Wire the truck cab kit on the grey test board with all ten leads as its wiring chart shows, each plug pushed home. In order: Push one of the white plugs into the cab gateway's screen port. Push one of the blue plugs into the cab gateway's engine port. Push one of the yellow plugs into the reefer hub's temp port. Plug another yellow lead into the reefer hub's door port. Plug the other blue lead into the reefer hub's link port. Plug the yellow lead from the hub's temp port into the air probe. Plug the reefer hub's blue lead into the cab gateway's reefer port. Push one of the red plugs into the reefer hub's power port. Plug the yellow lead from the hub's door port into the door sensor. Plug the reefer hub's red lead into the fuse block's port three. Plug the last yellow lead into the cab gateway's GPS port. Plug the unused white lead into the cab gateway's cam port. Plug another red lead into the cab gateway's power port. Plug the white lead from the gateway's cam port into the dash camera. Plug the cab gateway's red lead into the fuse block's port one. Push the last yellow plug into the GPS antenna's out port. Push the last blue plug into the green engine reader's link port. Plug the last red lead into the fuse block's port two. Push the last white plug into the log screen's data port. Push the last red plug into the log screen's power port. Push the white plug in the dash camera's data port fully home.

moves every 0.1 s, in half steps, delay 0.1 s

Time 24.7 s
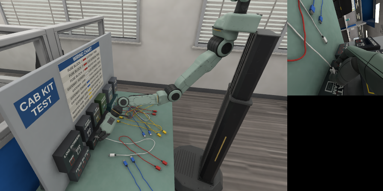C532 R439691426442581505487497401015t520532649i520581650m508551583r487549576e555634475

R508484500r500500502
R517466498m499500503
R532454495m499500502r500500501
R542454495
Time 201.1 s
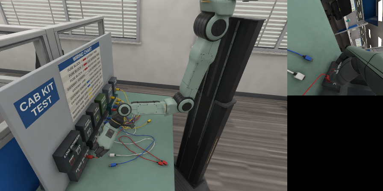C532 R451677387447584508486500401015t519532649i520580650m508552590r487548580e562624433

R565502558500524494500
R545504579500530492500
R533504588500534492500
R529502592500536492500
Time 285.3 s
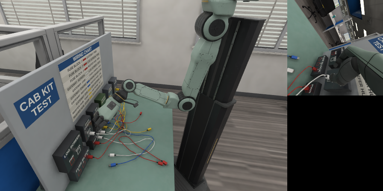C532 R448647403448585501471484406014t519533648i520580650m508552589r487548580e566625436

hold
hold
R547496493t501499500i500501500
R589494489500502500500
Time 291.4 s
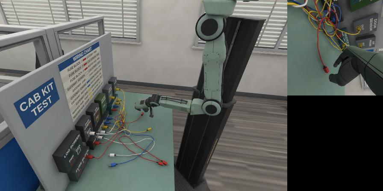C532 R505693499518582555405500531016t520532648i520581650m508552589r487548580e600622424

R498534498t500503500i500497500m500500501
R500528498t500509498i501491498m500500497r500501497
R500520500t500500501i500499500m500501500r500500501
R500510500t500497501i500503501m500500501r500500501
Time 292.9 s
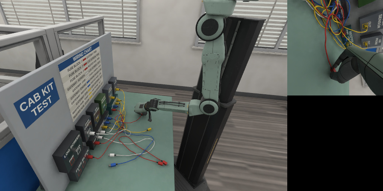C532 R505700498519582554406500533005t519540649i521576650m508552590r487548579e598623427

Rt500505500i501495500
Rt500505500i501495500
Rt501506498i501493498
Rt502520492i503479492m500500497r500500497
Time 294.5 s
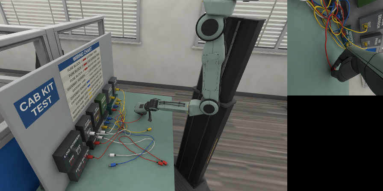C532 R505699498519582554406500533000t518546648i522570649m508552577r487550569e598622427

R475440482496486496500t507523491i504479492m500501498
R464440468494478496500t507518493i503484494m500501498r500502498
R457446455494472496500t506522491i503480492r500501500
R455454447494466496500t506526489i503476490
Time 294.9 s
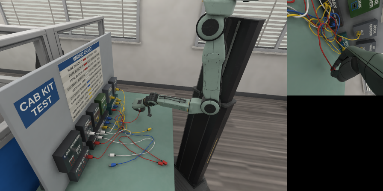C532 R500688494515583554403502524000t519545648i523571650m508554575r487551566e599622427

R457458445494464496500t505529487i504472487m500500501
R459464443494464496500t506533485i506469485
R459468441494464496500t506536483i506466483
R464474440494464498500
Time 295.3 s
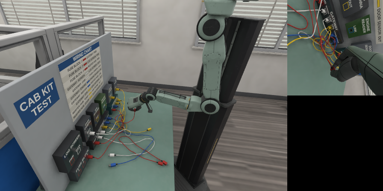C532 R490678482504584554400506498000t520546648i523571650m508554575r487552567e599622429

R468482440494464498500i506466483
R470488438494462498500
R472492436496462500500
R476496434496464500500
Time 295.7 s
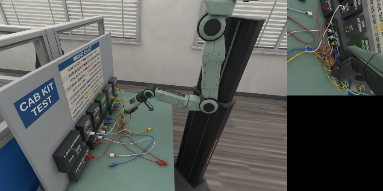C532 R482674469491586551405508470000t520546648i522571650m508554575r487552567e597623431

R478500433496464500500
R480502431496464500500
R486504431496464500500
R488504429496464502500
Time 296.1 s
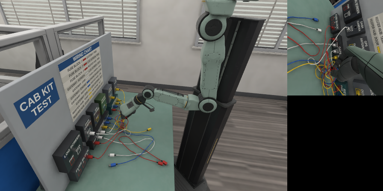C532 R476673453478586545417508445000t520546648i522571650m508554575r487552567e596623433

R490504427496462504500
R492504427496462504500
R492504427496464504500
R490504427498464504500
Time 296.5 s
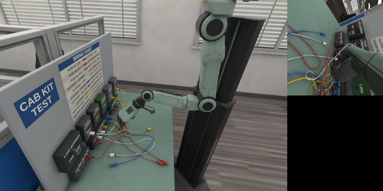C532 R474674437465587536435506424000t520546648i522571650m508554575r487552567e595624435

R490504425498464506500
R490504425498464506500
R490506425498464506500
R489508423498464508500
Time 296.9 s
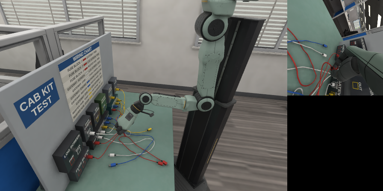C532 R471674420453585525458503409000t520546648i522571650m508554575r487552567e592624437

R487506419498464508500
R477508420498470506500
R465514424498482504500
R456518429498492502500
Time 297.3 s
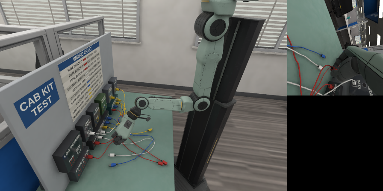C532 R467676402444582512482502402000t520546648i522571650m508554575r487552567e585625438

R458516439
R465512452
R472510462t508536482
R481506475
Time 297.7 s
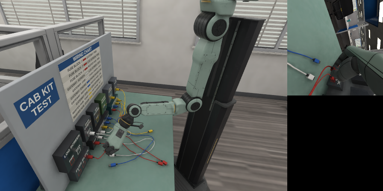C532 R458679389443582509485501401000t519546648i522571650m508554575r487552567e574625436

R493502490
hold
hold
R500500500498500500500t508533484i506469485
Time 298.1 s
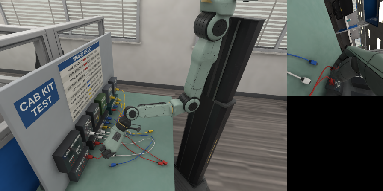C532 R455680386443582509486501401000t520546648i522571650m508554575r487552567e571625435

Rt507526489i504475490m500500499r500500499
Rt506519493i503482494m500501498r500501499
Rt506516494i502486495m500501499r500500499
Ri501485494
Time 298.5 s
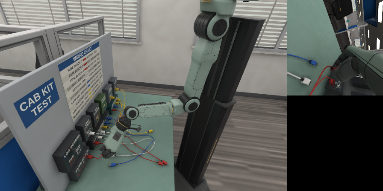C532 R455680386443582508486500401000t520546648i523571650m508554575r487552566e571625435

Rm500499501r500499501
hold
hold
hold
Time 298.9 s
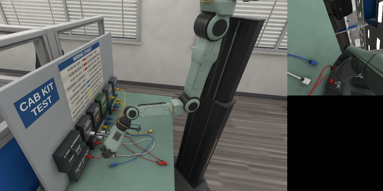C532 R455680386443582508486500401000t521545648i522571649m508554575r487552567e571625435

hold
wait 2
Rt503517494i502485495m500500501
hold
hold
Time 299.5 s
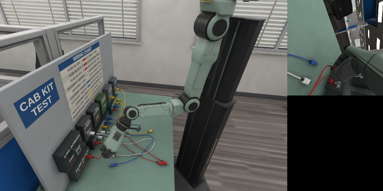C532 R455680386443582508486500401000t521545648i521571649m508554575r487552567e571625435

hold
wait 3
R489506485
R480510471
R472512462
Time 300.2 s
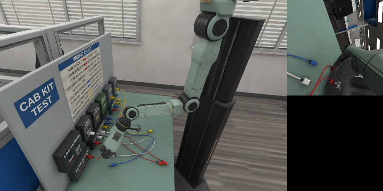C532 R455680385443582508486500401000t521545648i521571649m508554576r487552567e570625435

R470514460t504521492i503481493
R470514460t504524490i504478491
R470514460t505528488i505474489
R470514460t505531486i505471487
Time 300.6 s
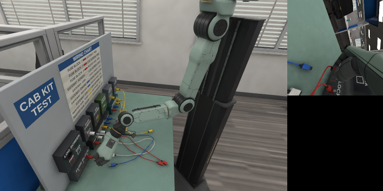C532 R448684376443582509486500401000t520545648i521571649m508554576r487552567e561624431

R472518462t506535484i506468485
R472522464t507536483i506466484
R472524470
R475520478t509537482
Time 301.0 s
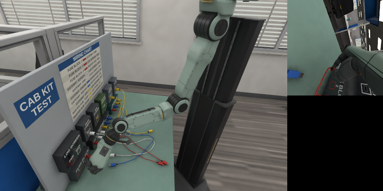C532 R442688368443582509486500401000t518545648i523570649m508554576r487552567e552622426

R481514487
R490508493
hold
hold
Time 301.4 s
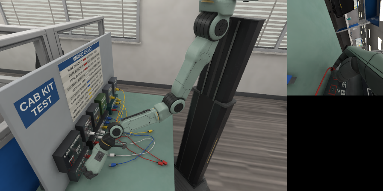C532 R437691365443582508486500401000t518545648i522570649m508554576r487552567e546620424

hold
hold
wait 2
R496502498500508504500
R492502498502514506500
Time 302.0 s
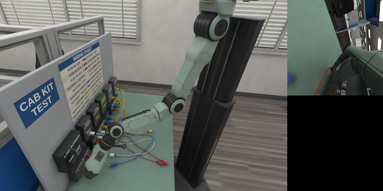C532 R437691364443582508486500401000t518545648i522570649m508554576r487552567e546620424

R494502500502514504500
R496502500500512502500t510534484i506471486
Rt509528488i504477490m500501499
Rt508522491i503482493r500501500
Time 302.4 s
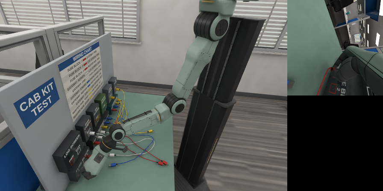C532 R436692365442580514476500403000t519545648i522570649m508554576r487552567e547620423

Rt507520493i502485495
Rt507524491i503481493
Rt507528489i504478491m500499501
Rt508531486i505474488r500499500
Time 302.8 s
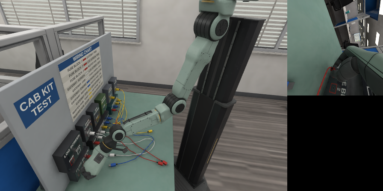C532 R436692365442580514476500403000t520544648i521570650m508555575r487553567e547620423

Rt508534484i506471486
Rt509538482i507468484
hold
hold
hold
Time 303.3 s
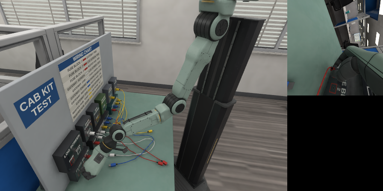C532 R436692365442580514476500403000t520545648i522570649m508554576r487552567e547620423

hold
hold
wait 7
R494500500500498498500
R490500501500494498500
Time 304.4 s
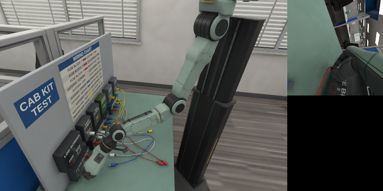C532 R436692365442580514476500403000t520545648i522570649m508554576r487552567e547620423

R488500501t508534484i506471487
R490500499t508538481i507468484
R490500499
R490500501
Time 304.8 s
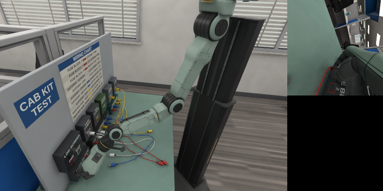C532 R433692365442581513478500402000t520545648i522570649m508554576r487552567e545619422

R488500501
R488500501
R492500502500500500500
hold
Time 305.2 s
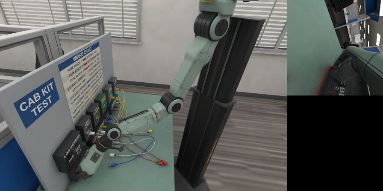C532 R432692365443581513478500402000t521545648i522570649m508554576r487552567e542618422

hold
R490502503500492502500
R486504505500486504500
R484504505500486504500t507537482
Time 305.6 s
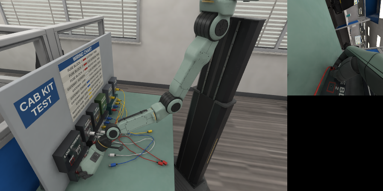C532 R431692365442580510483500401000t521545648i522570649m508554576r487552567e542618422

R480504507500486502500
R478502507
R474502504t502537482i506467483
hold
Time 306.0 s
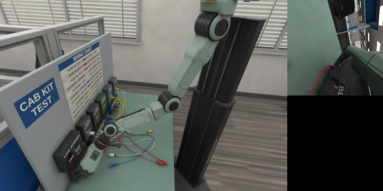C532 R430692366440580505491500400000t523545648i522570649m508554576r487552567e539617422

R482502505
hold
hold
R494504500502510500500
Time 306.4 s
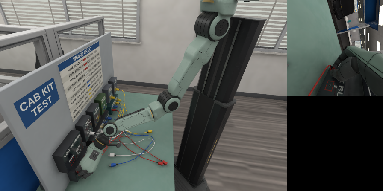C532 R430692366440580505491500400000t523545648i523570649m508554576r487552567e538617422

R504500496502516502500
R504500496500512502500
Rt503534484i504469485
Rt503528488i503474489m500500499
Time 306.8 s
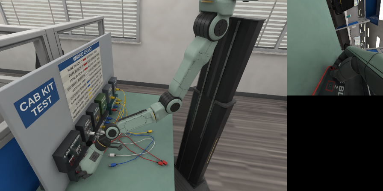C532 R430692366441580511483500402000t521545648i523570649m508554576r487552567e541618422

R500500498t503527489i503475490
Rt503520493i502482493m500501499r500501499
Rt502518493i500483493r500501500
Rt503522491i500479491
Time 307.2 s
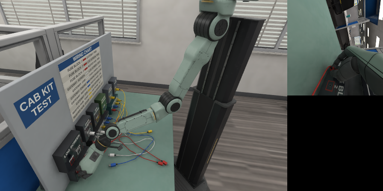C532 R430692366440580511482500402000t521545648i525571650m508554575r487552566e541618422

Rt504527489i502476489m500500501r500500501
Rt504522492i503480492
Rt502508498i502493498m500499500
R502500500t501500500i501501500m500500499r500500499
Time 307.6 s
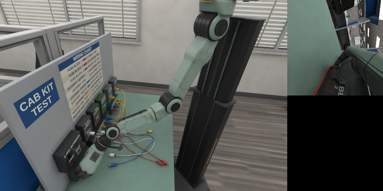C532 R430692365440580511483500402000t520544648i522570649m508554575r487552567e541618422

Rt500499500
Ri500501500
Rt500500499i500501500
Rt501498499i500503500
Rt501492499i499507500m500499505r500498504
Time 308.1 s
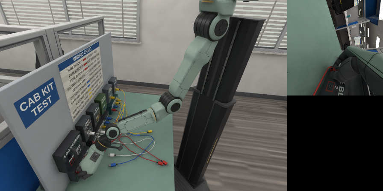C532 R430692365440580511483500402002t519542649i522572650m508555574r487552566e542618422

Rt500490500m500497508r500498506
Rt499493500i498504500m500498509r500498506
Rt500498501i499500501m500499509r500499507
Ri499499500m500500503r500499506
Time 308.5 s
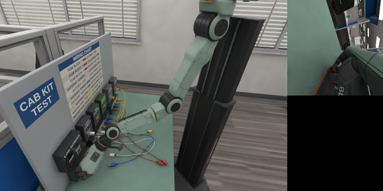C532 R431692365440580510483500402012t520534648i521579650m508552580r487550571e542618422

R500500500500500498500i500499500m500500503r500499506
R498500498500502496500m499500503
R498500498498502494500
Rm500501502
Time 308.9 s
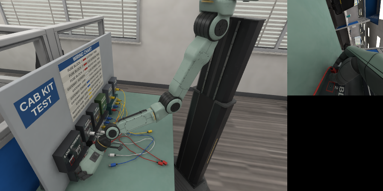C532 R430692365442580511482500402012t520533649i521579650m508552587r487549579e541618422

Rm500501501
hold
R500498500
Rt500502500i500499500
Rt499506500i500495500
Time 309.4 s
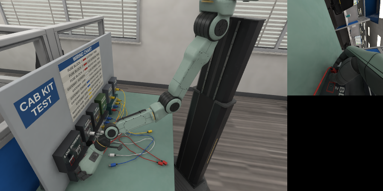C532 R430692365443582510482500402013t520533649i521579650m508552589r487549579e540618421

hold
Rt500505500i501495500
Rt500505500i500495500
Rt500505500i500495500
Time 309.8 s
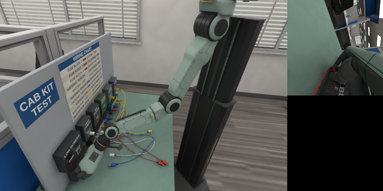C532 R430692365443582510482500402005t519539649i521574650m508552589r487549579e540618421

Rt500501500i500495500
hold
Rt501515495i502487495m500500499r500500499
Rt503530488i505474488m500500496r500500496
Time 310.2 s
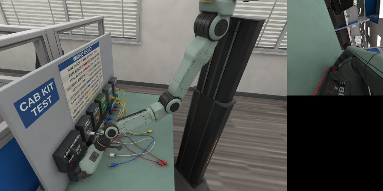C532 R431692365443582510482500402001t519540649i521570651m508552589r487549579e540618422

Rt505540481i507465481
Rm500500496r500500496
Rt506538482m500500496r500500497
Rm500500496r500500497
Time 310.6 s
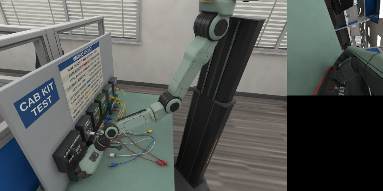C532 R430692365443582510482500402000t519543648i522568650m508553585r487549575e540618422

Rm500500496r500501497
hold
R496500500500492500500m500500496r500501497
R490500501500486500500
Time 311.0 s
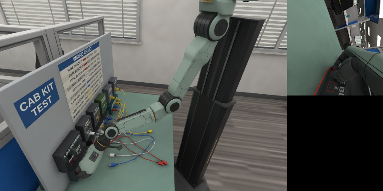C532 R430692365443582510483500402000t519543648i522568650m508553580r487550571e540618422

R486502503500484500500t505537483m500500497r500501497
R482502501500486500500m500501498
R478502501500492500500
R474502502
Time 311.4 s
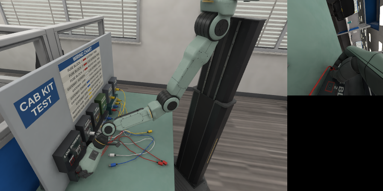C532 R430692365443582504493500400000t521543648i522568650m508553577r487551568e537616422

hold
hold
R490502499500510502500
R504502498500516502500
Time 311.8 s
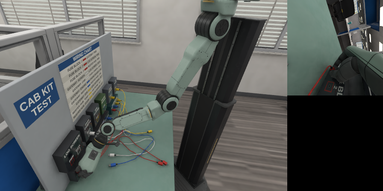C532 R430692365443582504493500400000t523544648i522568650m508554576r487551568e536616422

R504500498500512502500
R502500498
hold
hold
